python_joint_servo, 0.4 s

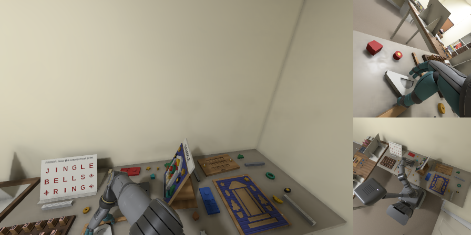R joints -60 41 -25 81 57 71 -111, 339 397 21, 1 -1 -100, -60 80 -1, 59, tips 12 0 104, 20 72 105, 5 72 106. Torso joints 406. Base. Camera 30 143 635, 91 -15 -39, -17 -99 0
arm.servo_j([-1.048, 0.710, -0.442, 1.413, 0.992, 1.238, -1.945])
arm.gripper.move(0.059)
arm.move_thumb(0.012, 0.000, 0.104)
arm.move_index(0.020, 0.072, 0.105)
arm.move_middle(0.005, 0.072, 0.106)
torso.move(0.406)
base.move(0.000, 0.000, 0.000)

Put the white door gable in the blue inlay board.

arm.servo_j([-1.041, 0.717, -0.436, 1.417, 1.003, 1.238, -1.957])
arm.gripper.move(0.037)
arm.move_thumb(0.013, 0.018, 0.104)
arm.move_index(0.019, 0.067, 0.105)
arm.move_middle(0.005, 0.068, 0.105)
